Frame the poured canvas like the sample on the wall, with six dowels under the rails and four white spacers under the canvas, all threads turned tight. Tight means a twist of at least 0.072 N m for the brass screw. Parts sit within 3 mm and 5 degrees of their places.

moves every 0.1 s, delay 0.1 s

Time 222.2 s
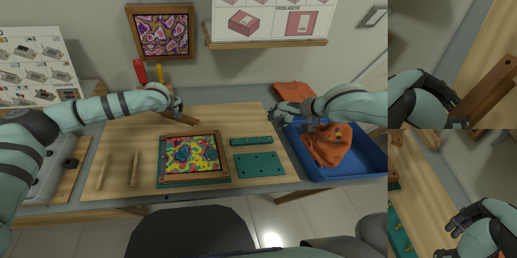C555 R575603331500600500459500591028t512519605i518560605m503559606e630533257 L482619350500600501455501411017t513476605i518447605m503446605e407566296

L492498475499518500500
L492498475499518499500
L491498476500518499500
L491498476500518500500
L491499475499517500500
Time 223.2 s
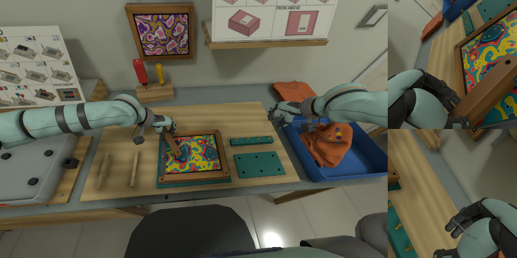C555 R575603331500600500459500591028t512519605i518560605m503559606e630533258 L473619324500600500409500458017t513476605i518447605m503446605e388561284

L492499476500517500500
L492499476500518500500
L492499476499518500500
L493501478499515500500
L494502482500512500500
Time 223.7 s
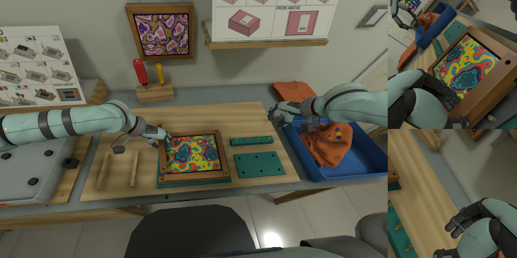C555 R575603331500600500459500591028t512519605i518560605m503559606e630533258 L470620313500600500401500485017t513476605i518447605m503446605e384560279

L496501489500507500500
hold
hold
hold
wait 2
L500499499502501500500
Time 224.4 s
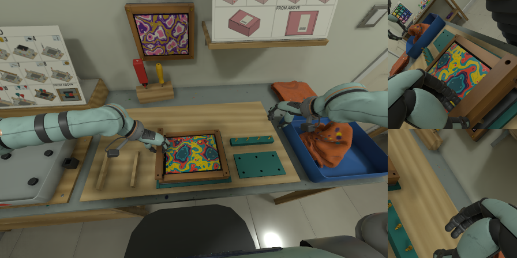C555 R575603331500600500459500591028t512519605i518560605m503559606e630533258 L469620311500600500400500491017t513476605i518447605m503446605e383560278

L500499499504501500500
L500500499505501500500
L500500499505501500500
L500501499
L499503499
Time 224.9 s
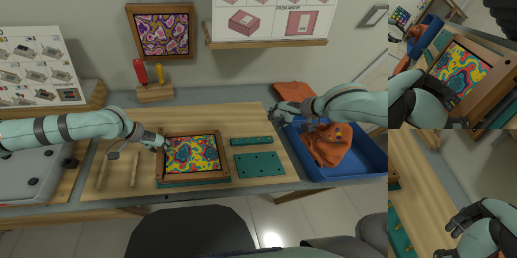C555 R575603331500600500459500591028t512519605i518560605m503559606e630533258 L469621311500600508400501493017t513476605i518447605m503446605e382561277

L499505499
L500505499
L500504499
L500504499
L500503498
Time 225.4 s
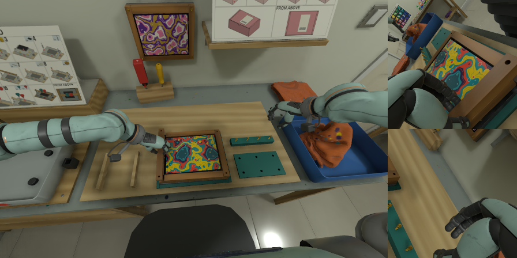C555 R575603331500600500459500591028t512519605i518560605m503559606e630533258 L469624311500600507400501493017t513476605i518447605m503446605e383563277

L500501497500499500500
L501500495500498500500
L502499496501498500500
L503499498500498500500
L502500499500499500500
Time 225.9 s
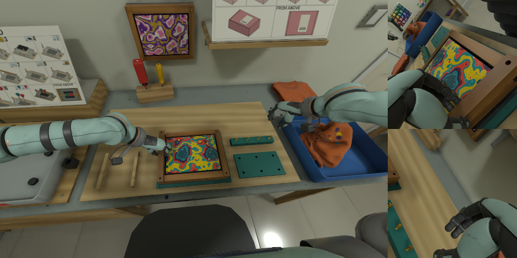C555 R575603331500600500459500591028t512519605i518560605m503559606e630533258 L470625310500600507400501490017t513476605i518447605m503446605e383564277

hold
L499501499
L499502499500499500500
L500501499499498500500
L500499500499498500500
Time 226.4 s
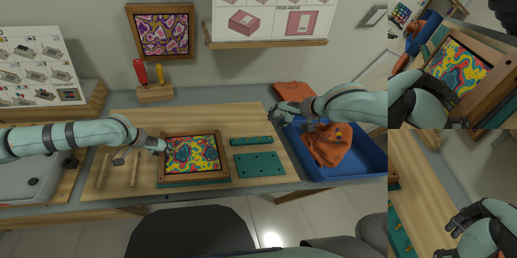C555 R575603331500600500459500591028t512519605i518560605m503559606e630533258 L470627310500600507401501489017t512477605i518447605m503446605e383565277

L499499501497499499500
L499499501496500499500
L500499501495501500500
L500500501496502500500t503484495
L501499500498503499500
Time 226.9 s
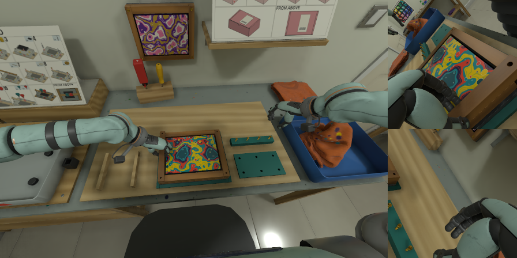C555 R575603331500600500459500591028t512519605i518560605m503559606e630533258 L470627311500600500401500489017t512477605i518447605m503446605e384565278

L501498499500503499500
L500498499501502500500
hold
hold
R491506498500498498500t500503500i500497500m500497500 L500499499t501488497i499508498m501504499
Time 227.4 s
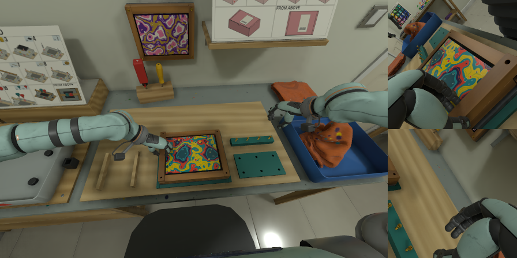C555 R575603331500600500459500591028t512519605i518560605m503559606e630533258 L471627311501600500400501493017t513476605i518447605m503447605e385565279

R480515498501497496500t500504500i500498500m500498500 Lt500496499i500503499m500501499
R470523497502495494500t501509498i500495499m500497499 Lt500501500i500499500m500499500
R464528496503493493500t500502500i500499500 Lt500501500i500499500
R460531496503493492500t500505499i500496499m500497499 Lt500501500i500498500m500498500
R460531495503493492500t500497501i500500501m500500501 Lt500502500i500498500m500497500
